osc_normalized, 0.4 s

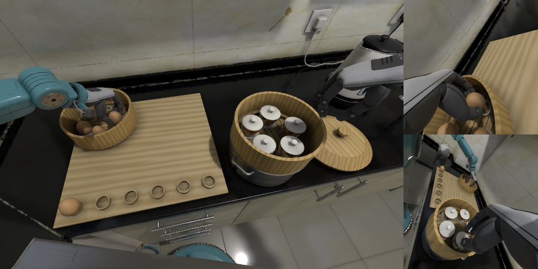R 438 -243 249, 1 0 -100, 36 93 0, 18, tips 15 30 124, 21 64 125, 4 63 125. L 514 345 81, 0 0 -100, -98 19 0, 33, tips 15 -23 124, 21 -70 126, 4 -71 125. Base. Head 6 54. Camera 148 8 533, 58 6 -81, 11 -99 0

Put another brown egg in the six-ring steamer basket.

[0.000, 0.000, 0.000, 0.000, 0.000, 0.000, 0.63, 0.000, 0.000, 0.000, 0.000, 0.000, 0.000, 0.000, 0.000, 0.000, -0.002, -0.002, -0.028, 0.000, 0.000, 0.000, 0.62, 0.000, 0.000, 0.000, 0.000, 0.000, 0.000, 0.000, 0.000, 0.000, 0.000, 0.000, 0.000, 0.000, 0.000]
